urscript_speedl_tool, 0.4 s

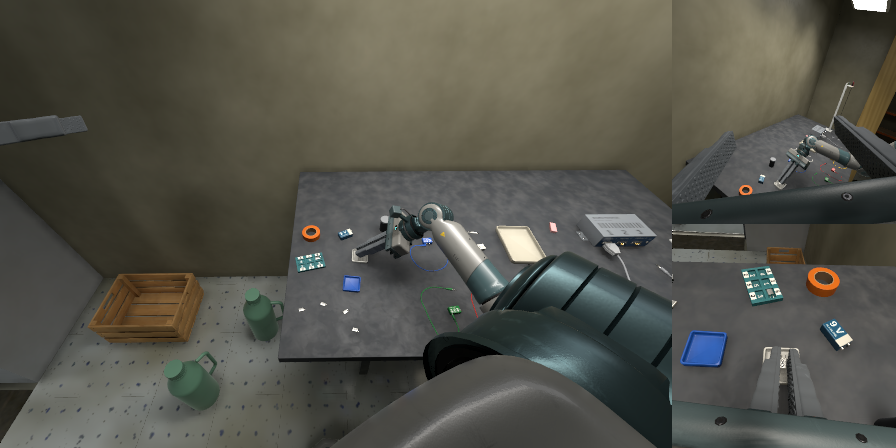R 79 712 560, -69 71 14, 20 0 98, 10. L -400 211 400, 86 8 50, 49 -39 -78, 128. Camera 744, 0 73 69, 100 0 0

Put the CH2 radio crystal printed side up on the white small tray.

speedl(in_tool([-0.012, -0.001, 0.012, 0.00, 0.00, 0.00]), a=5) # right
rq_move(240) # right
speedl(in_tool([0.000, 0.000, 0.000, 0.00, 0.00, 0.00]), a=5) # left
rq_move(0) # left
